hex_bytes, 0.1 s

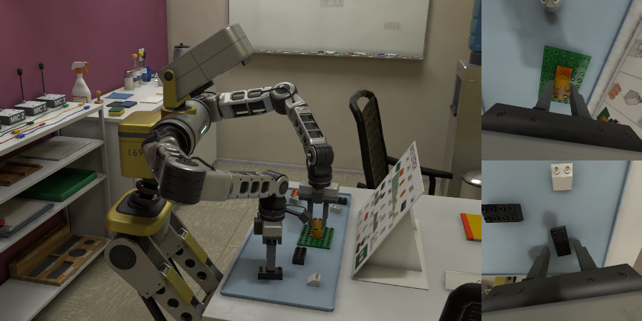R 83 688 1204, 0 100 0, -3 0 -100, 46. L 232 686 1425, 0 100 0, 96 0 -27, 30. Base. Camera 742, 0 33 94, 100 -1 0

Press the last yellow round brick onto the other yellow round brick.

80080080080080080093C80080180E800800800D05800800800
